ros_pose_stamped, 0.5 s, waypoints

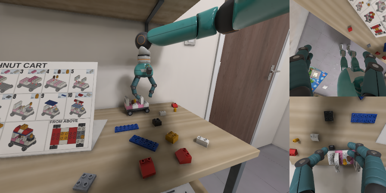R 497 -399 118, 0 -1 -100, 43 90 -1, 49, tips 0 -33 146, 12 33 146, -12 33 147. L 456 220 342, 0 0 -100, 0 -100 0, 126, tips 0 75 145, 12 -74 147, -12 -74 147. Base. Head -46 15. Camera 170 -67 238, 67 -69 -27, -72 -70 0
right_pose: {position: {x: 0.4972, y: -0.3992, z: 0.1176}, orientation: {x: 0.220, y: 0.975, z: -0.005, w: 0.001}}
right_gripper: {position: 0.0490}
right_thumb: {thumb_x: 0.0000, thumb_y: -0.0335, thumb_z: 0.1457}
right_index: {index_x: 0.0115, index_y: 0.0327, index_z: 0.1465}
right_middle: {middle_x: -0.0115, middle_y: 0.0326, middle_z: 0.1470}
left_pose: {position: {x: 0.4561, y: 0.2203, z: 0.3417}, orientation: {x: 1.000, y: 0.002, z: 0.001, w: 0.001}}
left_gripper: {position: 0.1261}
left_thumb: {thumb_x: 0.0000, thumb_y: 0.0751, thumb_z: 0.1454}
left_index: {index_x: 0.0115, index_y: -0.0740, index_z: 0.1465}
left_middle: {middle_x: -0.0115, middle_y: -0.0741, middle_z: 0.1465}
base: {forward: 0.0000, left: 0.0000, turn_left: 0.000}
head: {pan: -0.801, tilt: 0.268}

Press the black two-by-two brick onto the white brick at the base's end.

right_pose: {position: {x: 0.4085, y: -0.3889, z: 0.0677}, orientation: {x: 0.227, y: 0.974, z: -0.001, w: -0.003}}
right_gripper: {position: 0.0432}
right_thumb: {thumb_x: 0.0000, thumb_y: -0.0313, thumb_z: 0.1453}
right_index: {index_x: 0.0115, index_y: 0.0291, index_z: 0.1465}
right_middle: {middle_x: -0.0115, middle_y: 0.0290, middle_z: 0.1465}
left_pose: {position: {x: 0.4561, y: 0.2201, z: 0.3419}, orientation: {x: 1.000, y: 0.002, z: 0.001, w: 0.001}}
base: {forward: 0.0000, left: 0.0001, turn_left: 0.000}
head: {pan: -0.799, tilt: 0.269}
